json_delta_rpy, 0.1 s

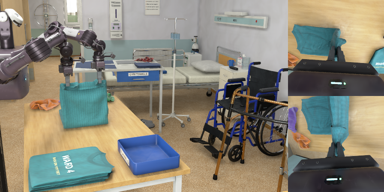R 372 -57 1111, -5 26 -96, 17 -95 -26, 7. L 554 -21 1112, 0 0 -100, 17 -98 0, 8. Base. Camera 499 -1866 1530, 17 95 -27, 99 -17 0

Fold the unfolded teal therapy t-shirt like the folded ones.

{"right": {"position": {"x": 0.7, "y": -2.6, "z": -1.0}, "grip": 0.04}, "left": {"position": {"x": 0.9, "y": -2.8, "z": 0.0}, "grip": 0.04}, "base": {"forward": -0.6, "left": 3.2, "turn_left": 0.0}}
